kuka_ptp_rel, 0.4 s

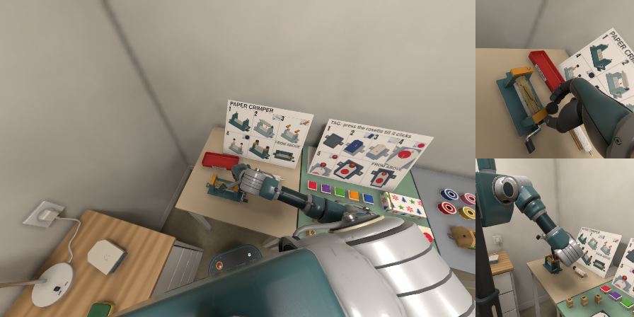R joints 5 39 -43 120 3 -69 54, 413 -114 107, 0 1 -100, 100 2 0, 33, tips 15 22 124, 24 71 125, 7 71 125, -10 40 66, -21 39 60. Torso joints 871. Base. Head -17 57. Camera 118 -25 778, 52 -15 -84, -29 -96 0

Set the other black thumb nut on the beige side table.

PTP_REL {A1 -0.86, A2 -18.75, A3 4.26, A4 -6.45, A5 -20.08, A6 -25.71, A7 22.43}
GRIP(23.2)
SET_thumb({thumb_x 0.2, thumb_y 5.3, thumb_z 0.0})
SET_index({index_x 0.0, index_y -3.2, index_z 0.1})
SET_middle({middle_x 0.0, middle_y -5.6, middle_z 0.4})
